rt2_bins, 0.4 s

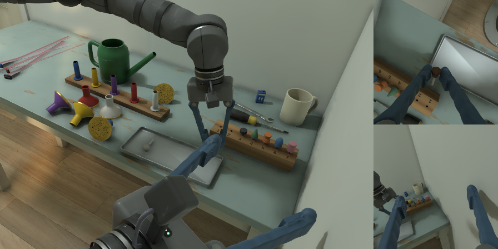R 555 -266 1096, 94 34 -11, 33 -94 -4, 124. L 672 17 883, 11 -21 -97, -83 52 -20, 17. Camera 380 -441 1359, 33 71 -63, 93 -37 7

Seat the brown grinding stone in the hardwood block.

0 128 128 128 128 128 128 0 151 146 137 65 152 174 255
